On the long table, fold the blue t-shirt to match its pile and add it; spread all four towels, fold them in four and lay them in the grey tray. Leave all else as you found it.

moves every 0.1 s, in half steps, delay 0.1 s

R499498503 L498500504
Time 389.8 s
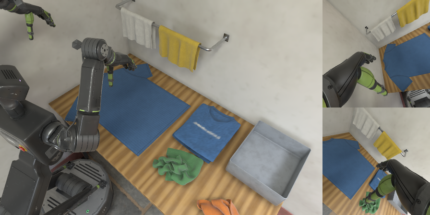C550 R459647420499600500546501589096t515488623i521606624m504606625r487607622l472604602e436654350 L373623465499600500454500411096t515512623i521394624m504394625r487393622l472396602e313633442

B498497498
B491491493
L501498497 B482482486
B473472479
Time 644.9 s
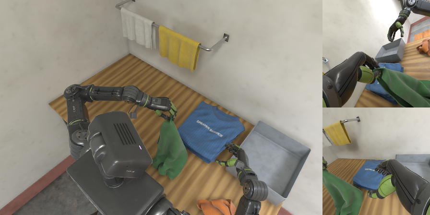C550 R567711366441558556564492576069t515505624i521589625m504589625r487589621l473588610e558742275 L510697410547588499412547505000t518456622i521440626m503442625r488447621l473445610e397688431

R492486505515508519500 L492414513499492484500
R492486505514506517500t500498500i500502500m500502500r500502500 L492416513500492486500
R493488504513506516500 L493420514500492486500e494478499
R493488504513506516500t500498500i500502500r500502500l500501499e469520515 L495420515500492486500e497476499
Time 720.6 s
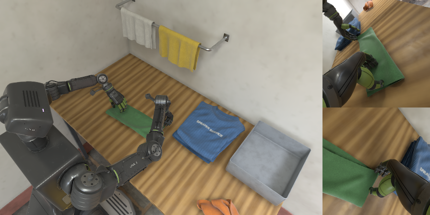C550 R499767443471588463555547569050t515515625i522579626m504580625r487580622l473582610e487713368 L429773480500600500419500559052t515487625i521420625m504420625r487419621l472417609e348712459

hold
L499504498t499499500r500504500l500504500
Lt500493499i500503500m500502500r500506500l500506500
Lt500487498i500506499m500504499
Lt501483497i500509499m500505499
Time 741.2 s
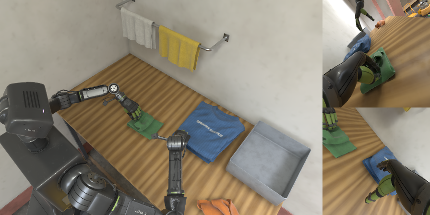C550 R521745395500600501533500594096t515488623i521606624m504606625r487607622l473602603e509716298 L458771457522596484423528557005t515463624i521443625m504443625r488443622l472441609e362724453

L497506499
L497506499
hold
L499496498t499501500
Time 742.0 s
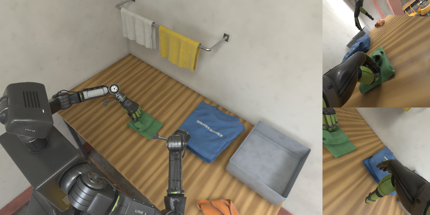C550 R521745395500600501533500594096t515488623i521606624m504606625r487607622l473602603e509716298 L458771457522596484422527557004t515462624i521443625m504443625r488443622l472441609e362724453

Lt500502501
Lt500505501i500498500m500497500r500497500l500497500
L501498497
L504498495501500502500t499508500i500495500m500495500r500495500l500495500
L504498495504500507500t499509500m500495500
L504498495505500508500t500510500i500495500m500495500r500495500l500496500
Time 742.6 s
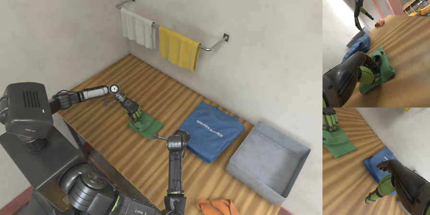C550 R521745395500600501533500594096t515488623i521606624m504606625r487607622l473602603e509716298 L458771456520597485422524557012t515467624i521439625m504439625r488438622l472436609e363723453

L507498496507500507500t500510501r500497500l500497500
L504500495506500506500t500511501i500495501m500496501r500496500l500495500
L504500495503500505500t500510501r500497500
L504498495503500505500t500512500i500494500m500495500r500495500l500495500
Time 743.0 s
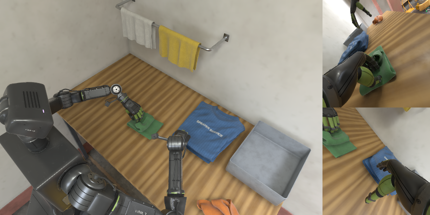C550 R521745395500600501533500594096t515488623i521606624m504606625r487607622l473602603e509716298 L460771456515598489421519558022t515473624i521435626m504435625r488434622l472432609e365722454

L502500496503500505500t500511501
L501500494502500503500t500511500i500493499m500494500r500495500l500495500
L502500496502500503500i500496500l500497500
L502500496502500503500t500510500i500495500m500494500r500495500l500495500
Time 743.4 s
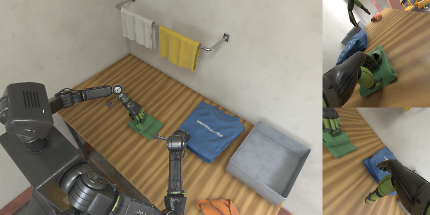C550 R521745395500600501533500594096t515488623i521606624m504606625r487607622l473602603e509716298 L461771455511599491420514559038t515482624i521428625m504429625r488428622l472426609e367721454

L502500496502500503500m500497500r500497500
L504498495t500509500i500495500m500495500r500495500l500495500
L502500496501500502500t501507500r500497500
L502500496t501508500i500495500m500495500r500495500l500496500
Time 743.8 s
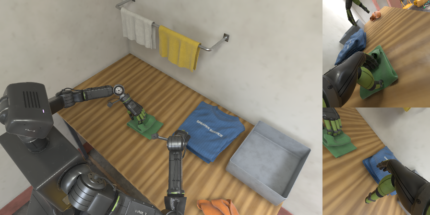C550 R521745395500600501533500594096t515488623i521606624m504606625r487607622l473602603e509716298 L462771454510599493420512559047t515487624i521425625m504425625r488424622l472422609e368721454

L502500496501500502500m500496500
L502500496503500501500t501508500i500495500m500494500r500495500l500495500
L502500496503500501500m500496500
L502498496501500502500t501508500i500494500m500495500r500495500l500495500
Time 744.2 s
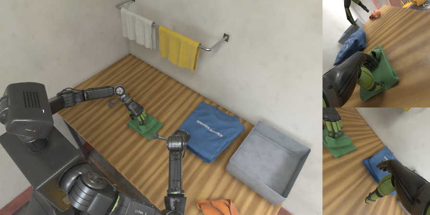C550 R521745395500600501533500594096t515488623i521606624m504606625r487607622l473602603e509716298 L463771453508600494420510559058t515492624i521419625m504419625r488418622l472416609e369720454

L502498496t501506500i500496500r500497500
L502500496t501507500i500494500m500495500r500495500l501498500
L502500496500500500500r500497500l501498500
L502500496501500502500t501507500i500495500m500495500r500495500l500496499
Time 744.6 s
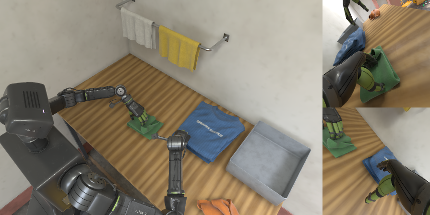C550 R521745395500600501533500594096t515488623i521606624m504606625r487607622l473602603e509716298 L464771453507600494420509559067t515496624i521414625m504415625r487414622l472413609e371720454

L502500496
L501498494t501508499i500496500m500495500r500495500l500496498
L501500494m500495500
L502500496500500500500t500507499i500495500m500495500r500495500l499493497
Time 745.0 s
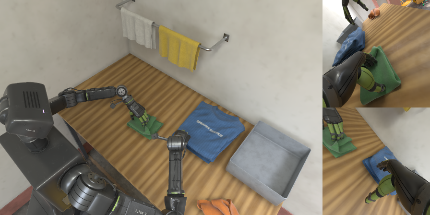C550 R521745395500600501533500594096t515488623i521606624m504606625r487607622l473602603e509716298 L465771452506600495420508559078t515502624i521409625m504409625r487408622l473410609e372720454

L502500496t500505500r500497500l499494498
L502498496t500507500i500495500m500494501r500495500l499493497
L502498496t500505500m500496501r500497500
L502500496501500502500t501506499i500495500m500495500r500495500l500494497
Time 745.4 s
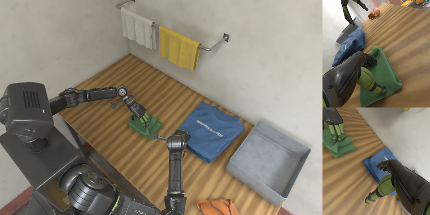C550 R521745395500600501533500594096t515488623i521606624m504606625r487607622l473602603e509716298 L466771451506600495420507559087t515506624i521405625m504404625r487404622l473406607e373720454

L502500496
L502500496t501506498i500496500m500494499r500495500l499494497
L502498496i500497500l499495498
L502498496t501505498i500497500m500492500r500495500l499494497
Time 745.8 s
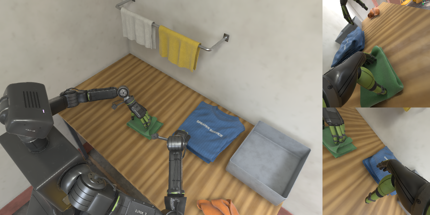C550 R521745395500600501533500594096t515488623i521606624m504606625r487607622l473602603e509716298 L467771450505600496420506559096t515511623i521400625m504399625r487399622l473403606e374720453

L502498496502498499500t501503499i500497500m500496501l499494497
L502498496t501500500m500498501
L499498498500500500500t501498500m500501500
Lt501496501
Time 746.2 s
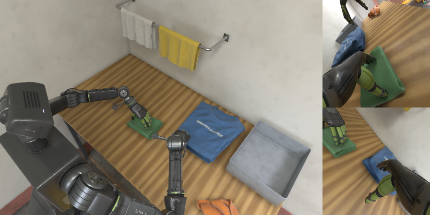C550 R521745395500600501533500594096t515488623i521606624m504606625r487607622l473602603e509716298 L468771450505600497419506559096t516513622i521397625m504395626r487395622l472397603e375720453

Lt501494501
Lt500494502
hold
hold
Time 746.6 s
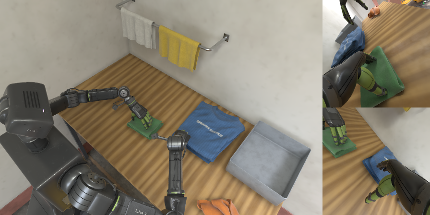C550 R521745395500600501533500594096t515488623i521606624m504606625r487607622l473602603e509716298 L468771450505600496419506559096t516508623i521397625m504395625r487395622l472397603e375720453

hold
hold
L496470501500496500500t499497500i499500500m500502500r500502500l500501501
L494442502500492500500t499496501i500502500m500504500r500504500l500502501
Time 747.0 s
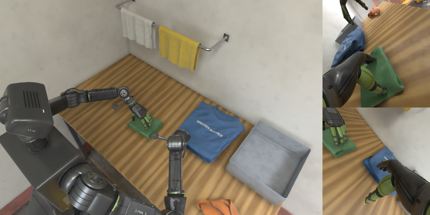C550 R521745395500600501533500594096t515488623i521606624m504606625r487607622l473602603e509716298 L467767450505600497418506557094t516506624i521398625m504396625r487396622l472398603e374719454

L492434505502486499500t499498501
L486440507500482500500t500500501i500502500m500503500r500503500l500502501
L475444514499478498500t500501500e464476519
L467450519498474497500i500501500r500502500
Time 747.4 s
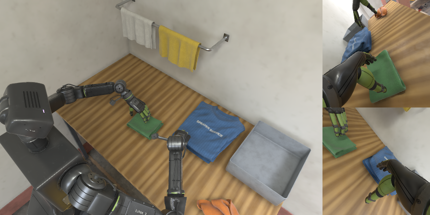C550 R521745395500600501533500594096t515488623i521606624m504606625r487607622l473602603e509716298 L465756452506600498412506547090t515505625i521400625m504399625r487399622l472400604e368714458

L459454525498472497500t500495501i500502501r500502500l500502501
L452456529499472498500t500498500i500503500m500503500r500503500l501500500
L442460536499470498500t500493501i500503500l500502501
L442468536499472498500t500486501i500507501m500504500
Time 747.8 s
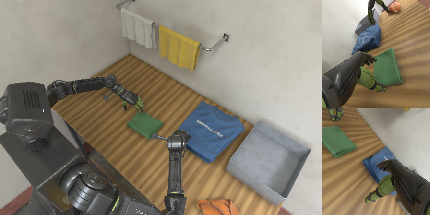C550 R521745395500600501533500594096t515488623i521606624m504606625r487607622l473602603e509716298 L455747458508600498404508526084t515502625i521404626m504402625r487402622l472400605e354710460

L462482522499484498500t500502499i500498499m500501500l500501500
L486492507t500505499i500499499l500501500
Li500497499l500501500
Ll501502501
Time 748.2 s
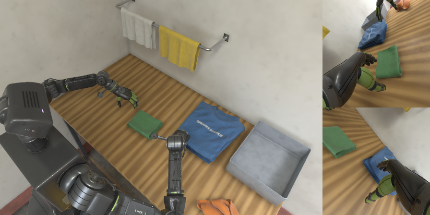C550 R521745395500600500533500594096t515488623i521606624m504606625r487607622l473602603e509716298 L450745462509600498402509519084t515502625i521403625m504403625r487403622l472403605e349709460

hold
Lt500501500
R490496507i500499501m500499500l499502499 L492496503500496500500t500499500i500501500m500501500r500501500l499499500
R481498522500504500500 L481490508500492500500t500499500l499499500
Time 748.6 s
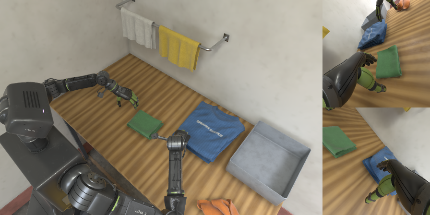C550 R521745395500600501533500594096t515488623i521606624m504606625r487607622l472602603e509716299 L450744462509600498402509518085t515503625i521403625m504403625r487403622l473404606e348709460

R473498535500506500500t500501500i500498501m500498500r500499500l499501499 L474486512500488500500t500497500i500502500r500502500l499500500
R467498541500506500500m500499500 L469486515500486500500t500492501i500505501m500503500
R463498546500506500500t500504501i500497501m500497500r500498500l500499501 L467486515500484500500t500497500i500502500m500501500r500503500l500502501
R461500550500508500500t500501500i500499500m500499500r500498500l501498501 L462484515500482500500t500491500i500505500m500504500
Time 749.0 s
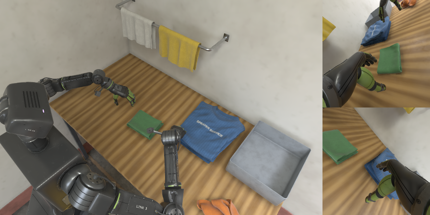C550 R514745404499600500537500593096t515489623i521604625m504604625r487605622l472603603e508720309 L444742465509600500401509508076t515497625i521407626m504405625r487405622l472404606e342706460

R456502553500508500500t500502501i500498500m500498500r500497500l501497502 L459484517498480501500t500501500i500499500m500501500r500503500l500503501
R452500558502508499500l500499501 L457484518498478501500t500491500i500505500m500505500
R450502562500510500500t500502501i500498500m500497500r500498500l500499501 L454484518500476500500t500501500i500501500m500501500r500503500l500503501
R446504564500510500500 L452484517500474500500t500492500i500505500m500503500
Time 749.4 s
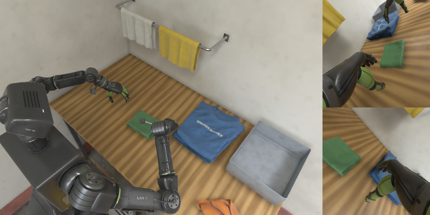C550 R503746419499600500545500590095t515492624i521601625m504602625r487602622l472601604e505724324 L433738470509600501401509489067t515492625i521411626m504409625r488408622l472407608e332703458

R445508565500510500500t500503501i500497501m500499500r500498500 L452486517500476500500t500502499i500499500m500501500r500504500l501503501
R445510562502510499500t500508502i500495502m500498501r500498500l500499501 L453486516500480500500t500493499i500504500m500503500
R446516559502510499500t500501500i500498500m500499500r500497500l500498501 L454488513501482502500t500502499m500504500r500504500l500503501
R451520556500510500500t500508502i500495501m500496501r500498500 L456490512501484502500t500494500m500503500
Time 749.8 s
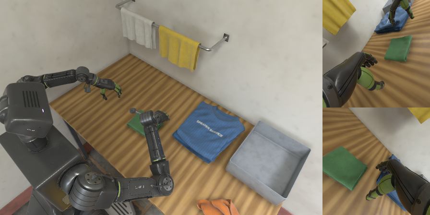C550 R492749431500600500550500586087t515497626i521597626m504600626r487600622l472599605e498727340 L424736473509600502403509476061t515488624i521414626m504412625r488412622l473410609e322698455

R453526552500508500500t500499500i500502500m500499500r500498500 L460490512500486500500t500502500i500502500m500504500r500503500l500503501
R457528547500508500500t500511502i500496501m500496500 L465492509500486500500t500497500i500501500m500501500l500502500
R460528541501508502500t500498499i500500499m500499500r500499500 L468494506500488500500t500502500i500502500m500503500r500503500l500503500
R465526535503506501500r500499500 L470494505500490500500t500497500i500501500m500501500r500502500
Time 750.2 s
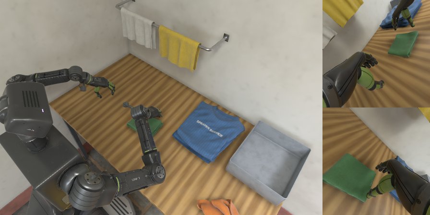C550 R483755442500600499556501583078t515503627i521594627m504597626r487598622l472598606e490729352 L416735476508600503406509466058t515488624i521415626m504414625r488415622l472414609e315694452

R469526532502506499500t500494498r500499500l499500500e474502529 L473496503500490500500t500501500i500502500m500503500r500502500
R471524529500506500500t500496500m500499500l499500500 L476496504500492500500t500496500m500501500l500501500
R480516520t500506501i500496501m500496500l500501500 L482496502500494500500t500502500m500502500
R491506508t500501500i500499500m500500499
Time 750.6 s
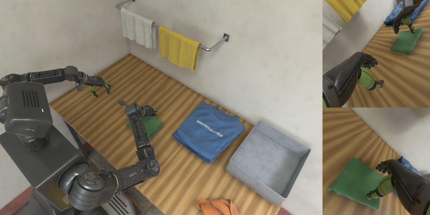C550 R476761449500600499559501581080t515499626i521594626m504595626r487597622l472597606e484729357 L411734478509600503409509460055t515487624i521417626m504417625r488417622l472415609e311690450

R500500500502500499500t500509501i500495501m500499500
Rt501515501i500492501m500497500
Rt500497498i500502499m500501500
Rt500497499i500502499m500499500
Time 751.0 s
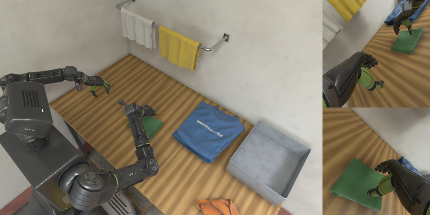C550 R477761449500600500559500581072t515506626i521591626m504594625r487597622l472598606e484730357 L411734477508600503409509460056t515489624i521417626m504417625r488417622l472415609e311690450

Rt500488498i500507499m500503500
R499496496t500494499 L501498497
hold
R502498496
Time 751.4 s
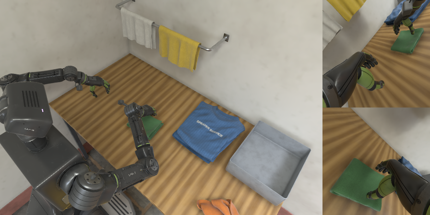C550 R477760449500600500559500581084t515498624i521596626m504596626r487597622l472598606e484730357 L411735478508600503409509460056t515489624i521417626m504417625r488417622l472415609e311690450

hold
hold
R499508498t500501500i500501500r500499500l500499500
R496520498l500499501
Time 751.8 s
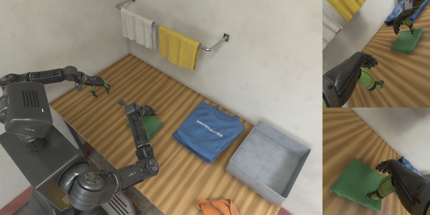C550 R477761449500600500559500581084t515498624i521597626m504596625r487597622l472598606e484730357 L411735478508600503409509460056t515489624i521417626m504417625r488417622l472415609e311690450

R496526498t500505501i500498500m500499500r500499500
R496524498t500501500r500499500
R496524498t500504500i500499500r500499500
R496524498t500498500i500501500r500498500l500499501
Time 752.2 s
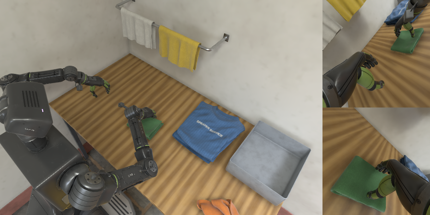C550 R476768449500600500559500581079t515501625i521595626m504596625r488596622l472597606e483732356 L411735478508600503409509460056t515489624i521417626m504417625r488417622l472415609e311690450

R496524498501500502500t500503500i500499500m500498500r500499500
R497522499t500498500i500499500m500499500
R499512498
hold
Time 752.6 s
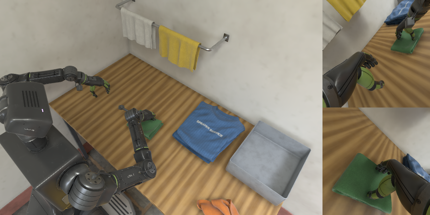C550 R475772449500600500559500581079t515500625i521594626m504594625r488595622l472594607e481734355 L411735478508600503409509460056t515489624i521417626m504417625r488417622l472415609e311690450

hold
Ri500501500r500496500l500499501
R501500497t500504500i500498500m500499500r500495500l500497501
R501502497t500509501i500496501m500497500
R501504497
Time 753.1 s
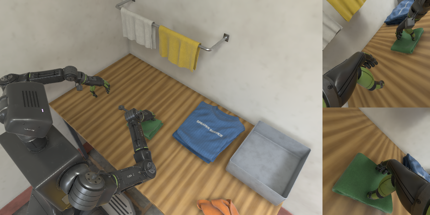C550 R475772449500600500559500581074t515504625i521593626m504593625r488590622l472591608e481734355 L411735478508600503409509460056t515489624i521417626m504417625r488417622l472415609e311690450

R501504497t500506500i500497500r500498500
R501504497t500501500i500499500l500499500
R501504497t500498500
R501504497m500499500r500498500l500498501
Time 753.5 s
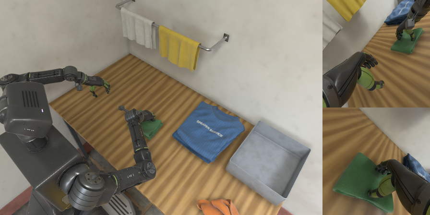C550 R475773449500600500559500581072t515505625i521592626m504592625r488589621l472590608e481734355 L411735477508600503409509460056t515489624i521417626m504417625r488417622l472415609e311691450

Rt500498500
R499506496t500500499m500499500
Rt500506500i500497500m500497500
Rt501513500i500493500m500496500
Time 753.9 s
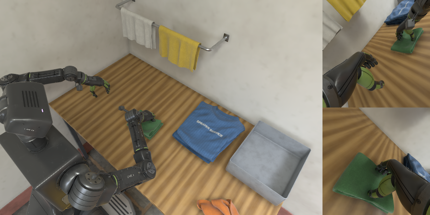C550 R475773449500600501559500581070t515506625i521591626m504591625r488588621l472589609e481734355 L411734477508600503409509460056t515489624i521417626m504417625r488417622l472415609e311691450

Rt501512500m500495500r500498500
Rt501511500i500493500m500495500r500498500l500499500
R501506497t500507499i500494500m500494500r500495500l500496500
Ri500495499r500495500
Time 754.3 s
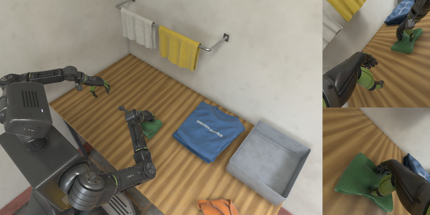C550 R475773449500600501559500581055t515516625i521584626m504586625r488584621l473586610e481734355 L411735477508600503409509460056t515489624i521417626m504417625r488417622l472415609e311691450

Rt500501499i500497499m500497500r500497500l499500500
Rt500495500i500501500m499500500r500502500l500502500
Rt500492500i500503500m500502500r500504500
Rt500491500r500504500l501502500
Rt500491500i501503500r500503500
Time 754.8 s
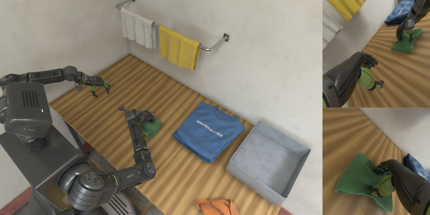C550 R475773449500600501559500581057t515513624i521584626m504585625r488585621l472587610e481734355 L411735478508600503409509460056t515489624i521417626m504417625r488417622l472415609e311691450

R499506496t500493500r500503500
Rt500494500
Rt500499500i500501500r500496500l500496500
Rt500508500i500497500m500498500r500493500l500494500
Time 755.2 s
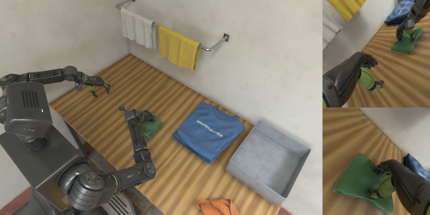C550 R475773449500600501559500581064t515507624i521586626m504586625r488586621l473586610e481734355 L411734477508600503409509460056t515489624i521417626m504417625r488417622l472415609e311691450

Rt501516499i500493500m500496500
Rt501520499i500491500m500495500
Rt501518498i500490499m500494500r500497500l500498500
Rt501513498i500491499m500493500r500494500l500495500
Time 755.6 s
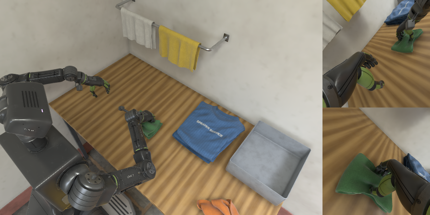C550 R475773449500600501559500581043t516522624i521579626m504582625r488581621l473582609e481734355 L411735477508600503409509460056t515489624i521417626m504417625r488417622l472415609e311691450

Rt500506499m500493500r500493500l500493500
Rt500502500r500493500l500493500
R499506496t500500501r500494500l500495500
Rm500497500l500496500
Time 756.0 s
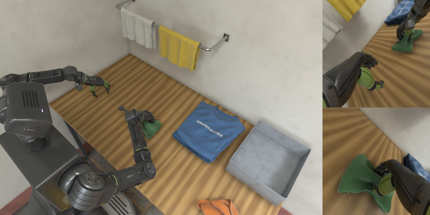C550 R475773449500600501559499581036t516525624i521575625m504576625r488574622l473574609e481734355 L411735478508600503409509460056t515489624i521417626m504417625r488417622l472415609e311691450

Rt500501500i500496500m500497500r500496500
Rt500507499i500493500m500496500l500498500
R499508496t500510497i500492499m500495499r500497500
Rt501513497i500490498m500494499r500497500l500498500
R499506496t501513497i500491498m500494499r500497500l500498500
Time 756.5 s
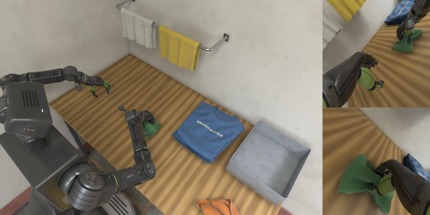C550 R475773449500600501559499581031t515527623i521572625m504574625r488570622l472571609e481734355 L411734477508600503409509460056t515489624i521417626m504417625r488417622l472415609e311691450

hold
Rt501511497i500493499r500497500l500498500
Ri500492499m500495499
Rt501511497r500497500l500498500
hold
Ri499492498m500495499
Rt501511497r500497499l500499500
